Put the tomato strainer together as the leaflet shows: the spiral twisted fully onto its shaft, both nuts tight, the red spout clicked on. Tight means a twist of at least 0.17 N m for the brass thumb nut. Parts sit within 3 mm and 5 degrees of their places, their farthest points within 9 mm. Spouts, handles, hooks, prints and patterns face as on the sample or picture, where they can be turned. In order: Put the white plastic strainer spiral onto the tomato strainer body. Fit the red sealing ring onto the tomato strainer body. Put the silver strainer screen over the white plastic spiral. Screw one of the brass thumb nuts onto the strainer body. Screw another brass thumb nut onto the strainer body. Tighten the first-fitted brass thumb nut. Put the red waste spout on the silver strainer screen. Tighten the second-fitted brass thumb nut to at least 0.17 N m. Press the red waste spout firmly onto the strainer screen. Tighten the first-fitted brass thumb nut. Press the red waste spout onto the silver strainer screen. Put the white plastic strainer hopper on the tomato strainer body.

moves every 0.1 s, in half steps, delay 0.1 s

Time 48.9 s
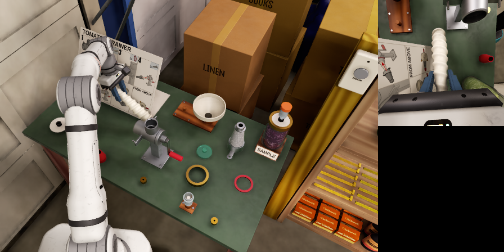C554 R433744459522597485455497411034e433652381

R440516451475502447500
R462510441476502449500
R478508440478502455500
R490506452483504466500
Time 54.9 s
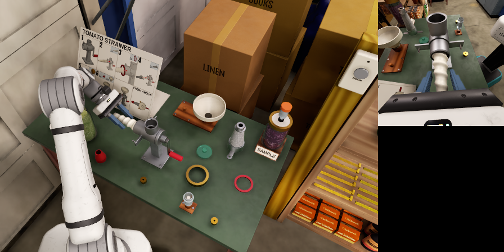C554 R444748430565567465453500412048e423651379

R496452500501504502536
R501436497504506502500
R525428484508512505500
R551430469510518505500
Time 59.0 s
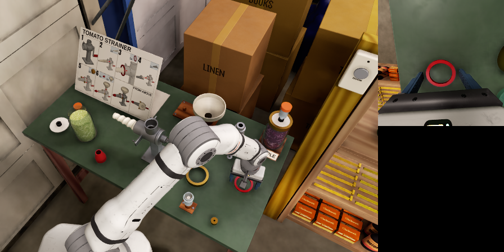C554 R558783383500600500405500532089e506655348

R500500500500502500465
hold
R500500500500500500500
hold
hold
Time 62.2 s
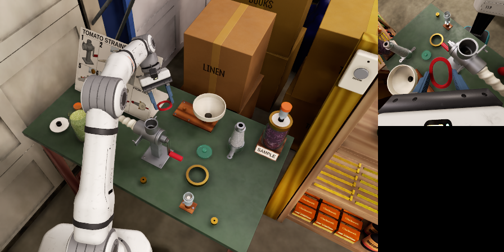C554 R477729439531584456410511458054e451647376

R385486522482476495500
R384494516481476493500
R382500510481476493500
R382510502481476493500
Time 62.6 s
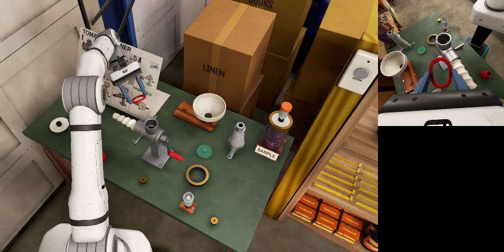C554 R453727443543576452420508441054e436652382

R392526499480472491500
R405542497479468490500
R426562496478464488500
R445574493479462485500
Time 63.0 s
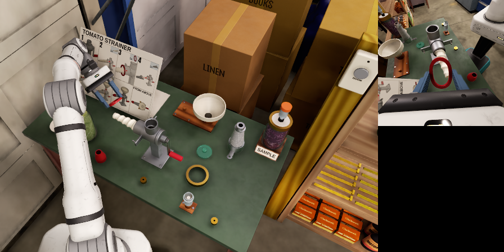C554 R431733443559566453435504424054e421660385

R465566494484470486500
R479544497490480492500
R493520497496490498500
R499506498
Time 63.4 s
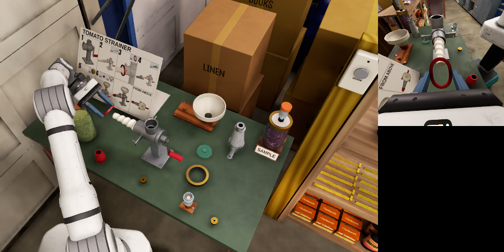C554 R424745441572556459451499413054e411669388

hold
hold
R507500496500500500509
R513498491
R526498485
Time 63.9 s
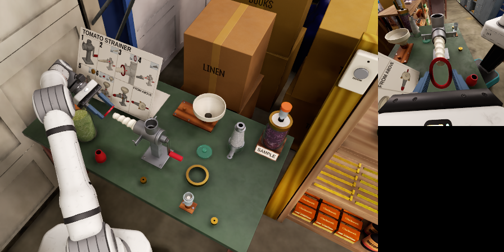C554 R424746441573556460452499412057e410669388

R536500479
R543500474
R546498472
R548500471
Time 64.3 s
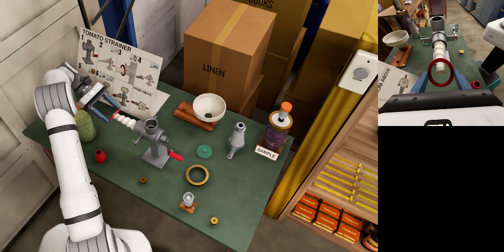C554 R431746437573556460452499412063e414663386

R547500474
R546498475
R543498474
R538496478
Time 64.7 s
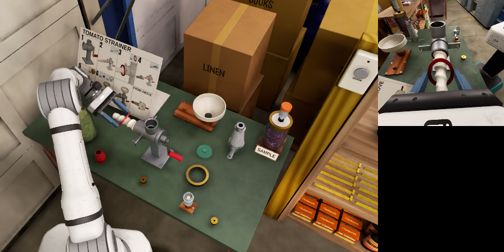C554 R441746432572556460452499412063e419657383

R531494482
R525492486
R521494489500500500503
R520496490
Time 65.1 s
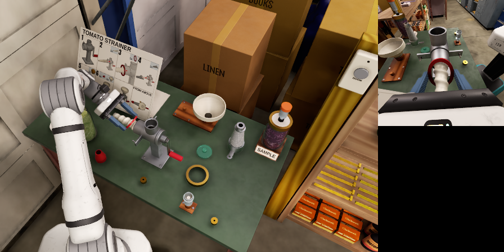C554 R448745428572556460452499412063e423653380

R515498490
R513500491
R512500492
R509500496
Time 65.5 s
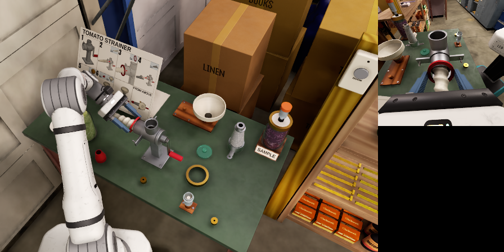C554 R452744426572556460452499412066e425651379

R505500497500500500508
hold
hold
hold
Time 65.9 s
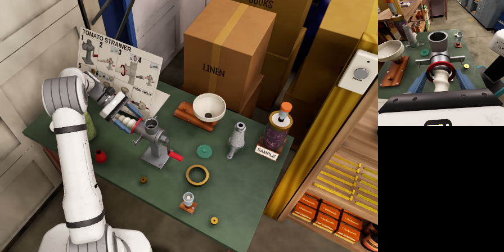C554 R453744425572556460452499412074e425651379

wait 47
R502500499
R503500498502500503500
R507502496503500505500
R508502495504500507500
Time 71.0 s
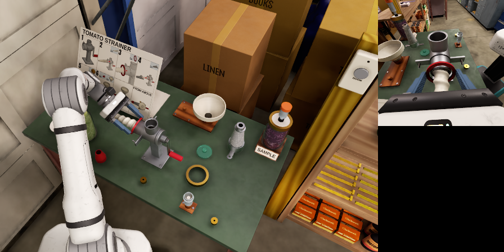C554 R453745425572557460452499412074e426650379

R509504496505500508500
R510502493505500508500
R510502493505500508500
R510502493504500507500
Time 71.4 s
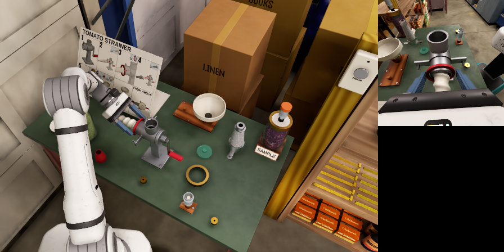C554 R455745424569562462452500412074e428648376

R508502495
R505500497502500503509
R502500499
hold
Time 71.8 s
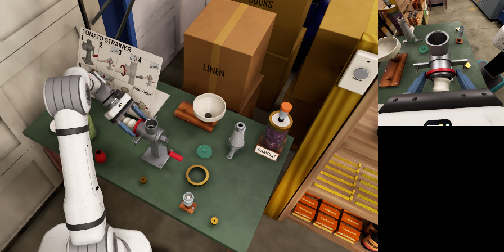C554 R457746423566565463452500412076e429646375

hold
R500498500
R500494500
R500486500501500502500
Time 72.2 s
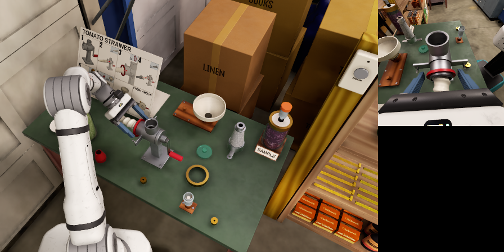C554 R457745423566566464452500412083e430645374

R498476501500500504500
R496468500500500504500
R491464504502500503500
R487466506503500505500
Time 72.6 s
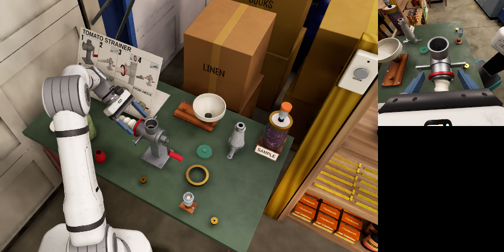C554 R457740423564567464452499412083e430643372

R490474507
R492484505501500502500
R495494503
hold
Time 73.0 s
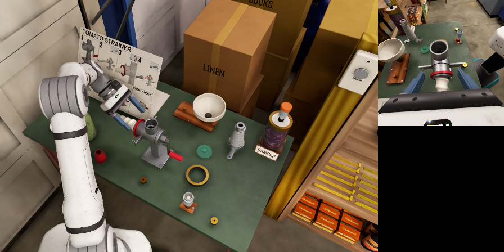C554 R454735424563569465452500412083e430641369

hold
R498506501
R495512503
R492522503501500502500
R491528504502500503482
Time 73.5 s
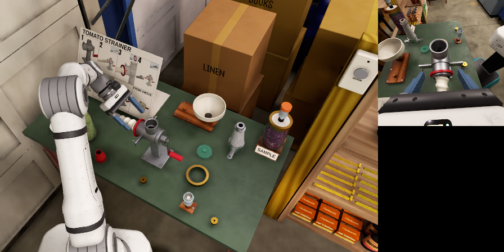C554 R454737425563569465452500412083e430642370

R492530503
R495528503
R498526501
R502522499
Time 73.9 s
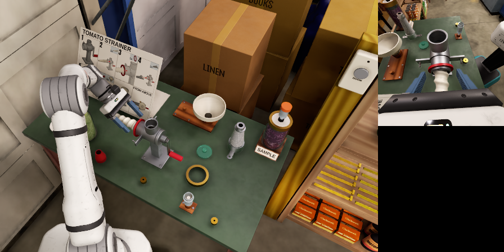C554 R452743425562570466452500412072e429644373

R507518496
R510514493
R515506493
R516502492
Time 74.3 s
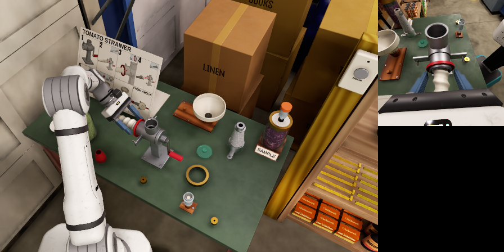C554 R453747425562571466452500412065e429645374

R518500491
R518500488
R518498488
R518498491
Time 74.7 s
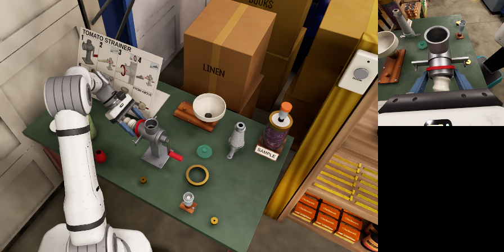C554 R457747423562571466452500412065e431644373

R513500494
R508500495500500500509
hold
hold
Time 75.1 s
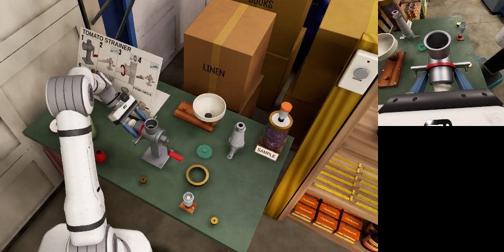C554 R460747421562571466452500412065e432643372

hold
R503498498500500500506
R502490499
R497478499
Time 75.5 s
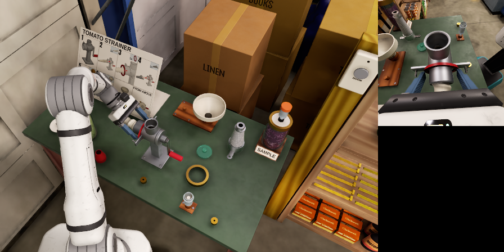C554 R460747421562571466452500412079e432643372

R496462500500500500500
R492452503501500502500
R492456505
R495468503
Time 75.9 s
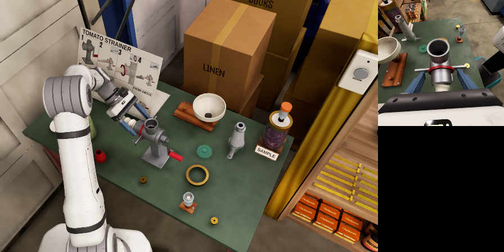C554 R459740422561571466452500412080e432640369

R497484502
hold
R500500500
hold
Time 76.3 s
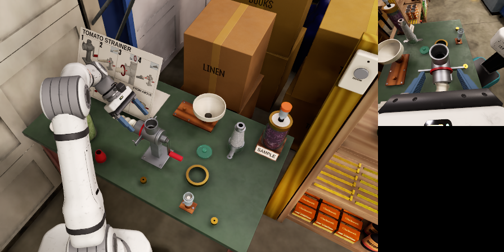C554 R458736422561572466452500412080e432639367

R502498499501502502490
R503490501506506498500
R507478503511514495500
R512458507520528490500
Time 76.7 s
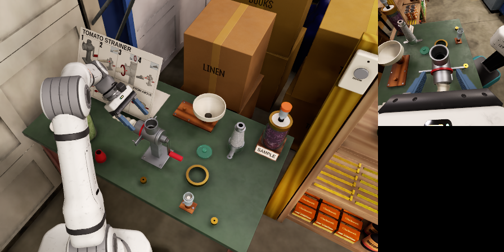C554 R459735422561572466449503414070e432638367

R517444508527540487500
R523438509533546485500
R528442510535548484500
R536452512536548482500
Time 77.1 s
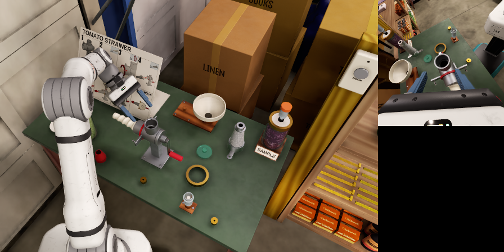C554 R462723424557574464428524435070e435636364

R548464512536548479500
R555474512536546479500
R560482511536546479500
R565492508538546478500
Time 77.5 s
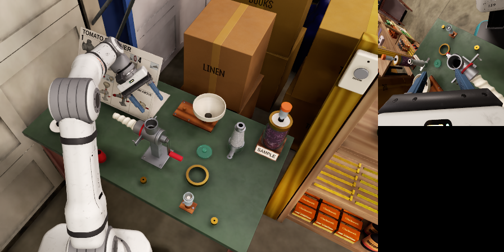C554 R473716427556575465417548473070e440635362

R568500506537546476500
R573506503537544476500
R578512502537544476500
R578516499535546477500
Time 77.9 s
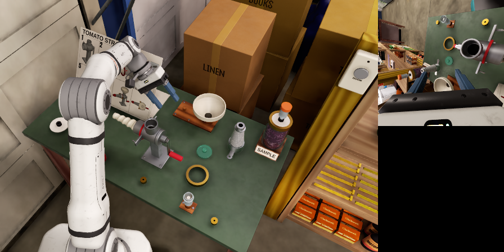C554 R488716428557575467425564516070e445635362

R579518501534546475500
R581520500536546474500
R582520497537544476500
R582522497537544476500
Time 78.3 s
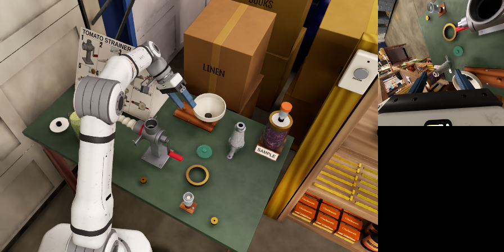C554 R505721428558574466449566555070e452637365

R583522499537546476500
R584526498537546476500
R583524496539544475500
R583524496538544473500
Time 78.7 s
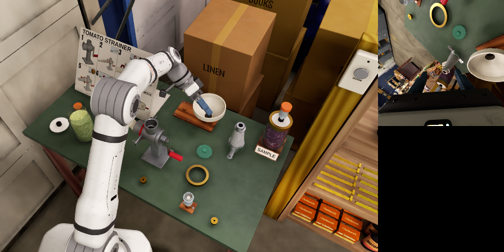C554 R523726428560573466483553583070e460641367

R583526496537544476500
R585528495537544476500
R584526493537544476500
R578524495537542476500
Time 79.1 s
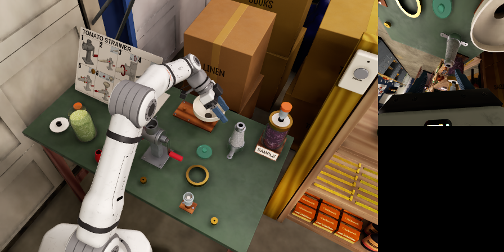C554 R540731427561571466520528594070e469647370

R572522496534538478500
R554516496524530482500
R537510498516518487500
R518504498508508495500
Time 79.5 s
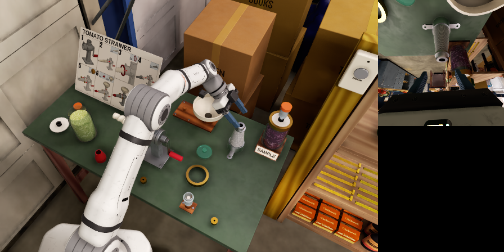C554 R554736426563570465546503589070e477653373

R504502500503502498500
R500500500
hold
R500500500
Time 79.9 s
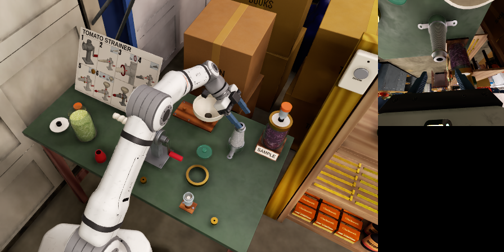C554 R555736426563569466548500588070e478654373

R499508498
R498520501
R498538501
R500552500
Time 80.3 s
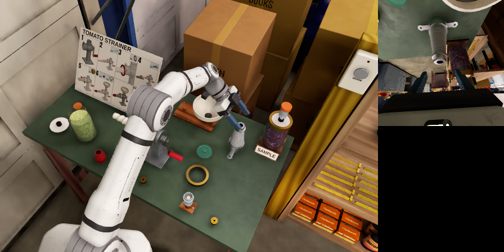C554 R555739426563570466548500588070e478655373

R500560500500498500500
R500560500
R500550500
R500538500
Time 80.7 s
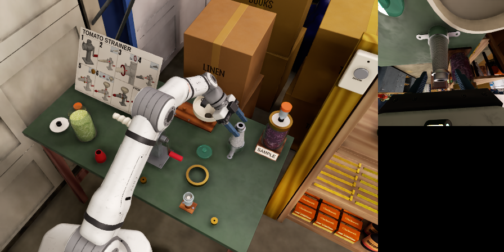C554 R555751426563569466547501588070e480660377

R500524500
R499514498
hold
hold
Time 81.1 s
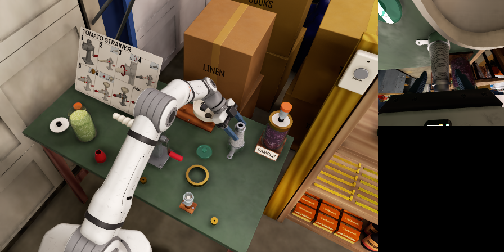C554 R555756426563569466547500588070e481663378

R500498500500500500460
R500498500500500500460
R500500500500500500460
R500500500
R500500500500500500468
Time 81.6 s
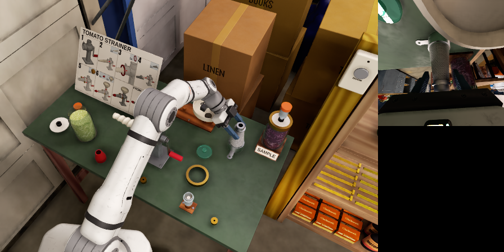C554 R555756426563569466547500588055e481663378

hold
hold
hold
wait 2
R500488500
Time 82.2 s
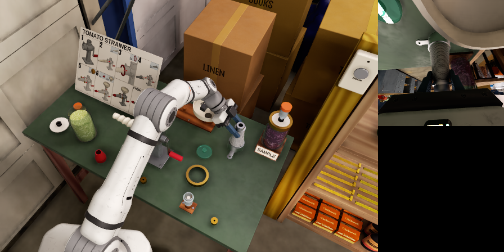C554 R555756426563570466547500588041e481663378

R496474500498498501500
R479456501492492503500
R459446503484484505500
R433446507472474509500
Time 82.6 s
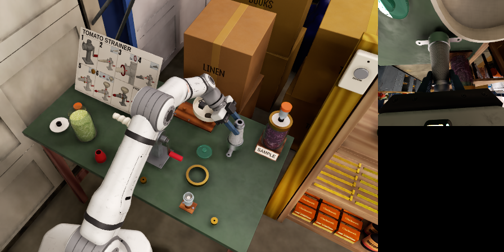C554 R552750427564569466543505590041e479660377

R414454511463464512500
R402458514458458516500
R398458516458458516500
R398460526458456513500
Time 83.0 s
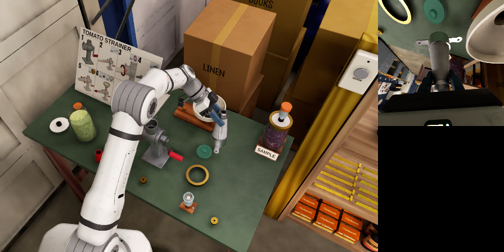C554 R534740429567566465516533593041e469652376

R397462540461452513500
R396464553464450511500
R399464561469450511500
R398464566470450510500
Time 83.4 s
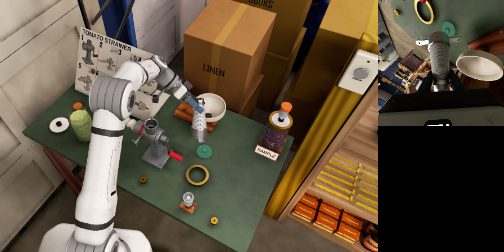C554 R512733438572563472481557580041e456648375

R399466568473450510500
R398468571475450509500
R399470572478452510500
R399472572478452510500
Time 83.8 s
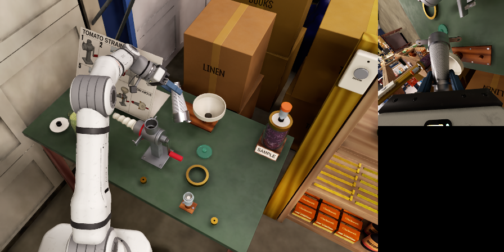C554 R490726453575564487451568555041e444647376

R397474569478452510500
R391478559477454512500
R385484551477456515500
R380488540475458516500
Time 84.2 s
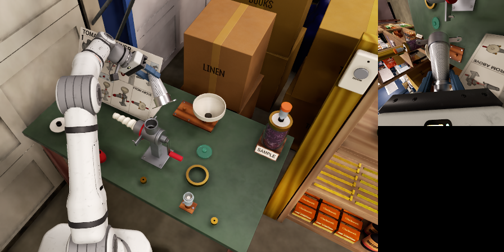C554 R468721467571570501432569523041e435648378

R376492530473460517500
R372498523471460518500
R373502518470460520500
R373506506466458522500
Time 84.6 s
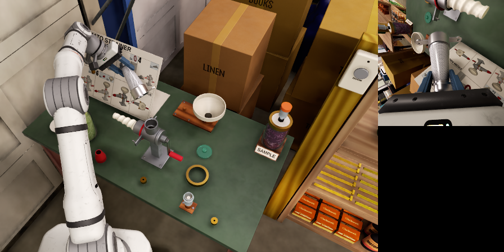C554 R441720473560579506421561488041e426652380

R375512495465456523500
R384518482462456522500
R398526471460456519500
R425536454458456516500
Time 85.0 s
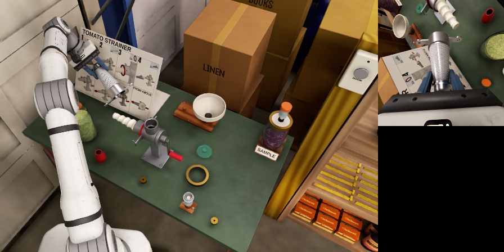C554 R415723471546589501424540449041e417657382

R453544438455458512500
R474546431454460511500
R484546434458462508500
R488534448468472506500
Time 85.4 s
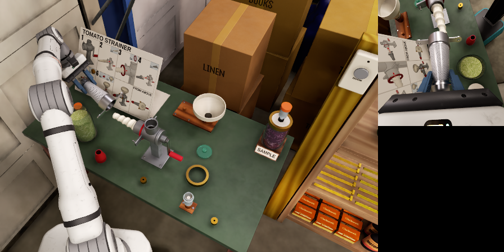C554 R406733458540591485442512420041e413658382

R492520465481482503500
R496508483489492502500
hold
R502498499499500498500
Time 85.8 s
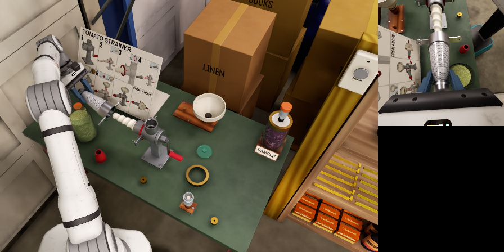C554 R404737452539589478452499412041e412658381

hold
R501498497
R507502496499500498500
R516504492
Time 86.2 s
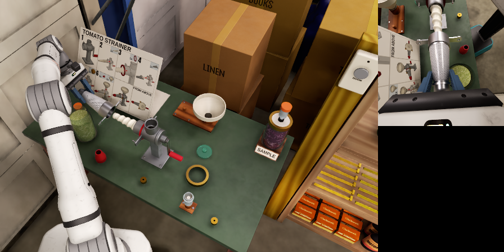C554 R404737452540589478452500412041e412658381

R530508483498500497500
R541512476497500495500
R548518471495500492500
R550520470492500488500
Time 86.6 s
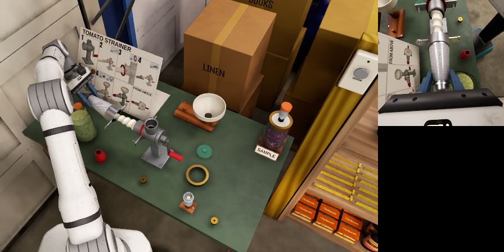C554 R411740448542588476452499412041e415655380

R548524471488500482500
R546524472486500475500
R547522474485500474500
R546518475486500475500
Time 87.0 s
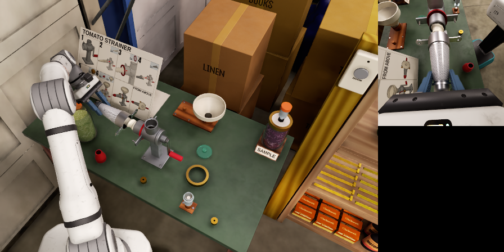C554 R422745442554579470452499412041e416655380

R538510478489500483500
R530506480495500492500
R526500485
R523498488499500498500
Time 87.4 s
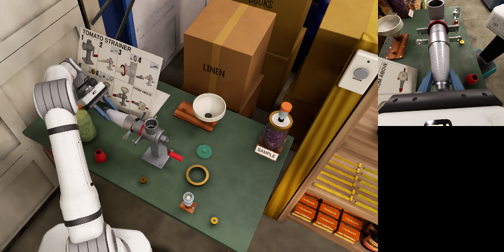C554 R430747438561571465452499412041e417657382

R518498488
R518498488
R517496489
R516498492
